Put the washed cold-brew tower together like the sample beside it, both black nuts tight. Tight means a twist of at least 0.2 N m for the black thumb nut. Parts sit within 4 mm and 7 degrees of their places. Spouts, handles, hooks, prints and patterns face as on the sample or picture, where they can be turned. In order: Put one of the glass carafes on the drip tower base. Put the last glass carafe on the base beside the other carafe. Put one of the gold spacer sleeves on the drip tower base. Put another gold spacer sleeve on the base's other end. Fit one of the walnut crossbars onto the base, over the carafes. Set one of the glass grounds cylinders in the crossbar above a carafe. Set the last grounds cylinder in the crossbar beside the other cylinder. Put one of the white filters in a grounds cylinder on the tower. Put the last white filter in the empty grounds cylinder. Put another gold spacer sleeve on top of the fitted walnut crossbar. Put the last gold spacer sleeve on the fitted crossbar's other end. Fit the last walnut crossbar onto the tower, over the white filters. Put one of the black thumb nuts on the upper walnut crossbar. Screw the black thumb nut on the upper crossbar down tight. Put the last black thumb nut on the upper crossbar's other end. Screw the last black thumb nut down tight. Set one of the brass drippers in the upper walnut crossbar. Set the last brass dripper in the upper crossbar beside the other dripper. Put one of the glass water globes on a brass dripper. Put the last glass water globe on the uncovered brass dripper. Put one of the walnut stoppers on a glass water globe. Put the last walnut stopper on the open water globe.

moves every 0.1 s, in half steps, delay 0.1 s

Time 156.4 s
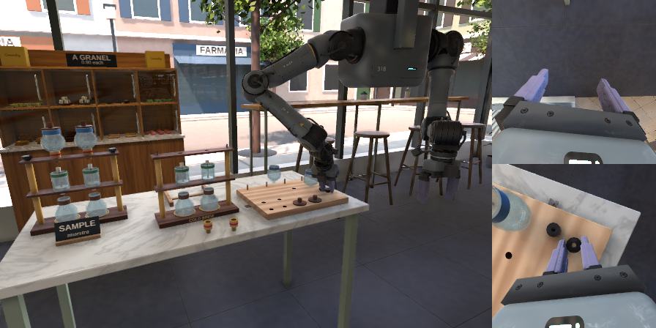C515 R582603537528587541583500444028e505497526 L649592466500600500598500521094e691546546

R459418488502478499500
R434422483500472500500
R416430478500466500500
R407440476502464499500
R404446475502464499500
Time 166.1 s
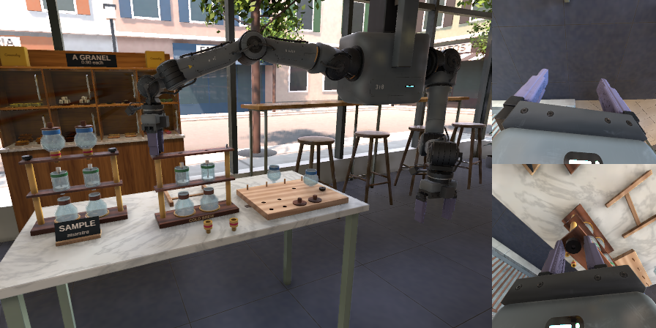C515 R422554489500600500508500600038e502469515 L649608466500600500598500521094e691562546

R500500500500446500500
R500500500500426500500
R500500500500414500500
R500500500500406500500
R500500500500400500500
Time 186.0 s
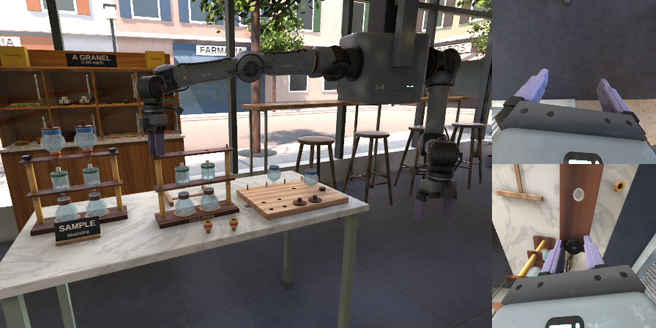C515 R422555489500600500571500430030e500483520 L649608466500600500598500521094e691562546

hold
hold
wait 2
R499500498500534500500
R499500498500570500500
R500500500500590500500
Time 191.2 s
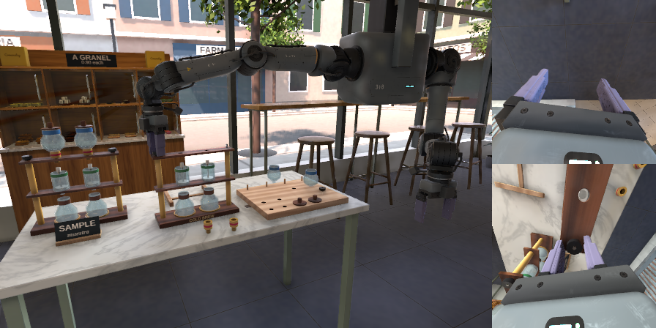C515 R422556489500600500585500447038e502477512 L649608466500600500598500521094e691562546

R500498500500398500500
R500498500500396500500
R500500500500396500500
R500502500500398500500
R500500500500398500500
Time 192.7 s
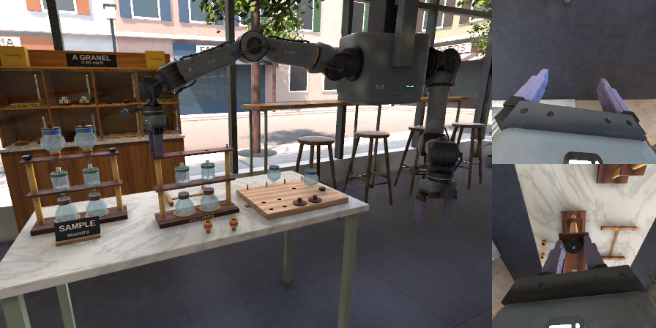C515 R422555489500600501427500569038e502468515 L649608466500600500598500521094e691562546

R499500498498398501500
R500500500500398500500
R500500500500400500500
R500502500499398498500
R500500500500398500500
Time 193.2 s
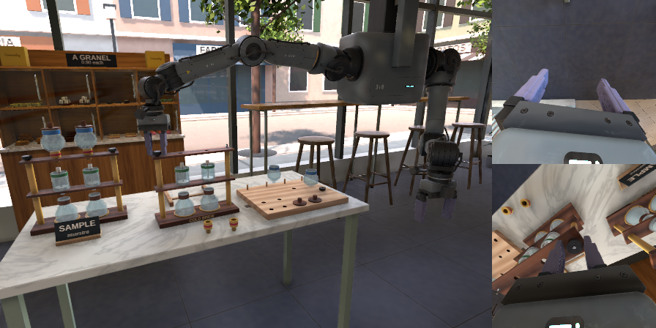C515 R422555489500600500403500477038e502473516 L649608466500600500598500521094e691562546

R500500500500400500500
R500500500500398500500
R501502502500398500500
R500500500500398500500
R499500498500398500500
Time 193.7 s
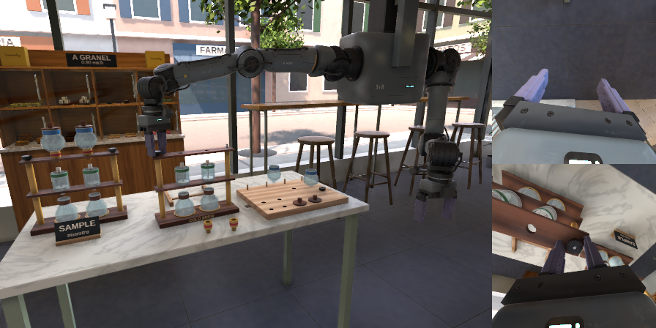C515 R422555489499600500464500407038e500481519 L649608466500600500598500521094e691562546

R502500499502398499500
R500500500500398500500
R500500500499400498479
R500500500500406500500
R499500498500420500500
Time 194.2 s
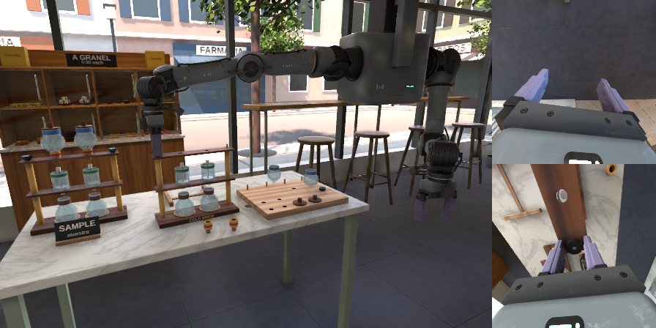C515 R422555489500600500555500417038e500483520 L649608466500600500598500521094e691562546

R500500500500452500500
hold
hold
hold
hold
R500500500500534500500
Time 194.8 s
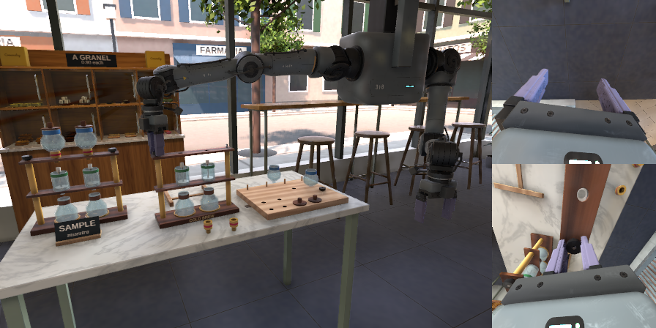C515 R422555489500600500572500430028e500484521 L649608466500600500598500521094e691562546

R500500500500570500500
R500500500500590500500
R500500500500598500500
R500500500500602500500
R500500500500604500500
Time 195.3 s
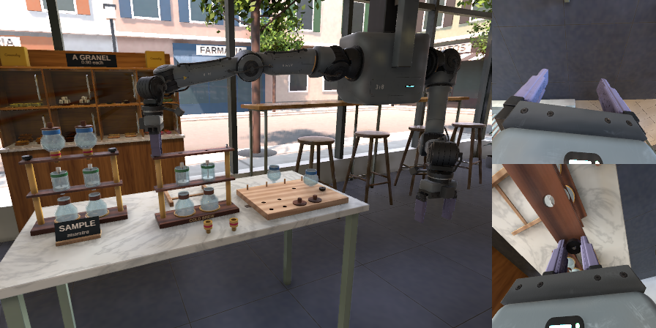C515 R422555489500600500497500400028e500482520 L649608466500600500598500521094e691562546

R500500500500606500500
R500500500500606500500
R500500500500604500500e507468488
R501500502500604500500
R501500502500606500500
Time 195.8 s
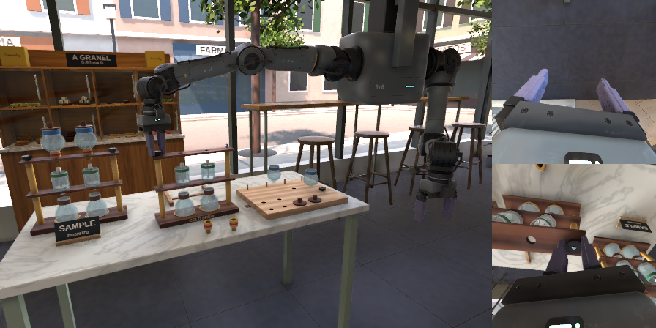C515 R422555489500600500414500449028e501475517 L649608466500600500598500521094e691562546

R501500502500606500500
R501500502500604500500
R501500502500598500500
R501500502500574500500
R501500502500550500500
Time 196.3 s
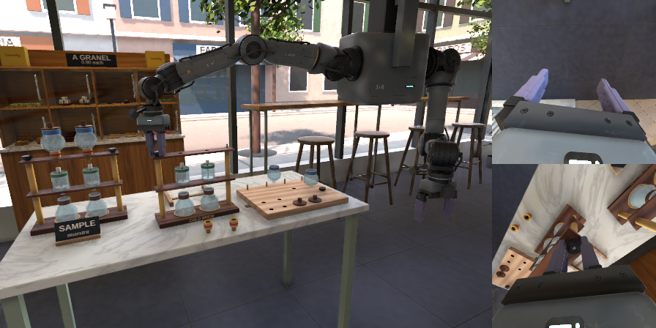C515 R422556489500600500406500535028e502470515 L649608466500600500598500521094e691562546

R501500502500538500500
R501500502500536500500
R501500502500500500500
hold
hold
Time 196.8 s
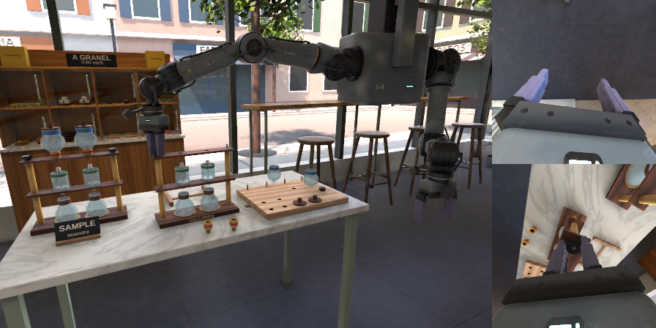C515 R422556489500600500413500549028e502469515 L649608466500600500598500521094e691562546

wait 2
R501500502500500500500
R501500502500510500500
R501500502502520499500
R500500500502526499500
R500500500500526500500
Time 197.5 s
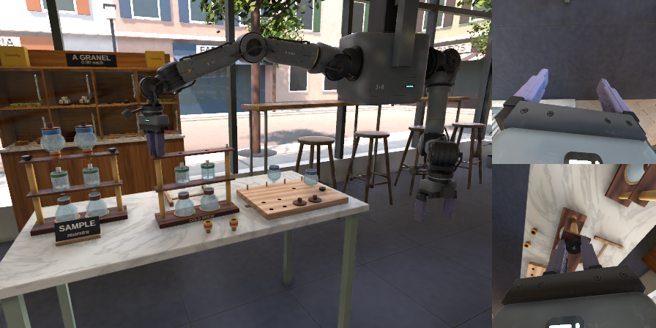C515 R422556489500600500420500559028e502469515 L649608466500600500598500521094e691562546

R501500502500518500500
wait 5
R499500502
hold
hold
hold
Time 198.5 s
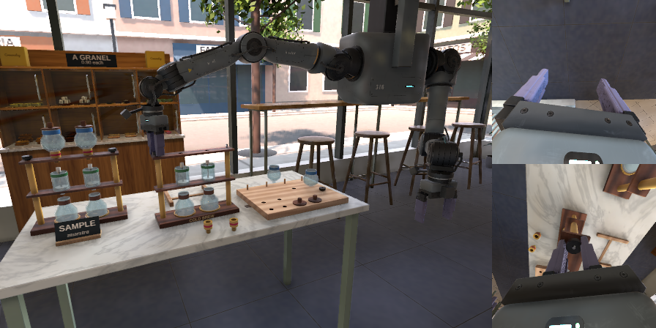C515 R422556489500600500424500565028e502469515 L649608466500600500598500521094e691562546

R499500502500508500500
R499500502500514500500
R499500502500512500500
R498500501
R498500501501504502500
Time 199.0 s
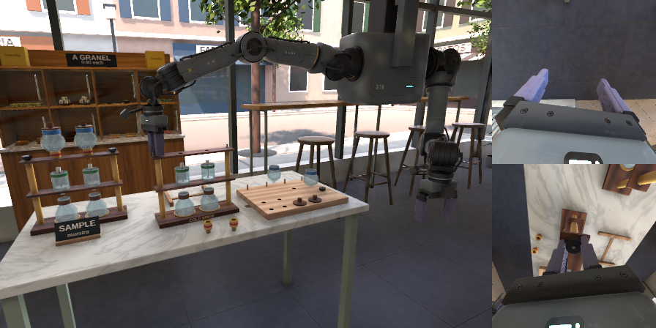C515 R422556489501600500428500569028e502469515 L649608466500600500598500521094e691562546

hold
hold
R498500501500514500500
R498500501500522500500
R498500501501516502500
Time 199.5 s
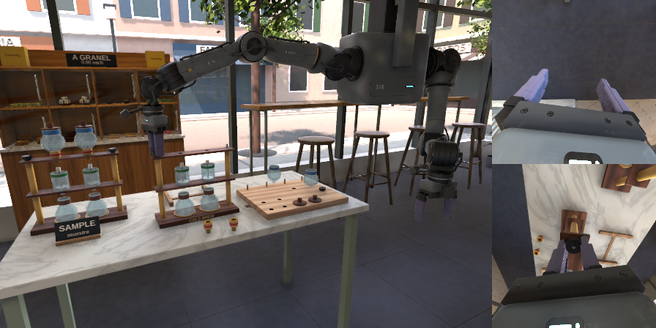C515 R422556489501600500434500575028e502468515 L649608466500600500598500521094e691562546

R498500501501508502500
hold
hold
R498500501500502500510
R498500501500502500509
hold
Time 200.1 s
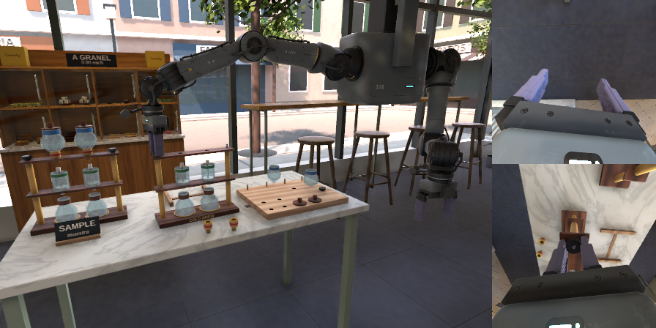C515 R422556489500600500436500577028e502468515 L649608466500600500598500521094e691562546

hold
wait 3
R500500500
hold
hold
R500498500 L500498500
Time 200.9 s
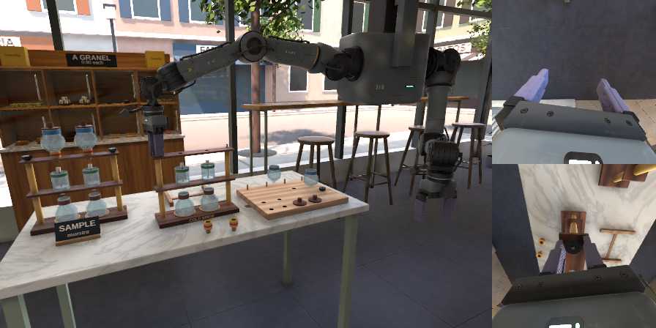C515 R422556489500600500437500578037e502468515 L649608466500600500598500521094e691562546

R500492500e500492500 L500492500e500492500
R500482500e500482500 L500482500e500482500
R500472500e499474498 L500474500e500472500
R500466500e500466500 L500466500e500464500
R500458500e500458500 L500458500e500458500
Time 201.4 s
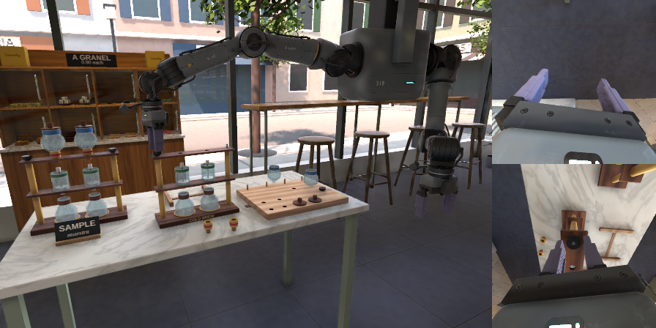C515 R422550490500600500437500578037e502462515 L649602466500600500598500521094e691557546

R499452498e502452499 L500450500e499458498
R500450500e502452499 L499450498e499460498
R500456500e500458500 L500456500e499460498
R501458502e500458500 L500458500e500460500
R501462502e500460500 L501462502e500460500
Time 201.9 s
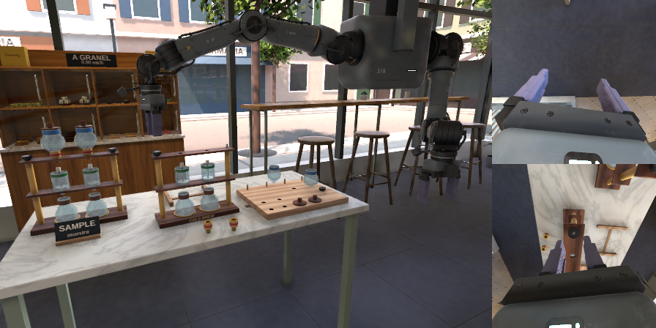C515 R422537489500600500437500578037e502450515 L649589466500600500598500521094e691545546

R500460500e500460500 L500462500e500460500
R500462500e499462498 L500462500e500460500
R500460500e500460500 L500460500e500460500
R500462500e500462500 L500460500e500460500
R500460500e500460500 L500460500e500460500
